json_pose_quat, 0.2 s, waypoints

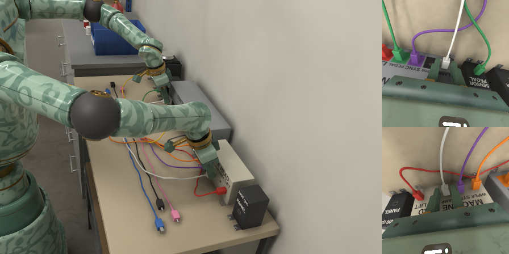R 610 -368 54, 37 0 -93, 0 100 0, 26. L 610 70 54, 33 1 -94, 0 100 1, 26. Base. Camera 211 -1048 705, 36 76 -54, 93 -35 12
{"right": {"position": [0.610, -0.368, 0.054], "rotation": [0.188, -0.002, 0.982, 0.000], "gripper": 0.026}, "left": {"position": [0.610, 0.070, 0.054], "rotation": [0.169, -0.001, 0.986, 0.003], "gripper": 0.026}, "base": [0.000, 0.000, 0.000]}

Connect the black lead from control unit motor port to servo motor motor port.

{"right": {"position": [0.606, -0.368, 0.066], "rotation": [0.188, -0.002, 0.982, 0.001]}, "left": {"position": [0.606, 0.071, 0.066], "rotation": [0.168, -0.003, 0.986, 0.003]}}
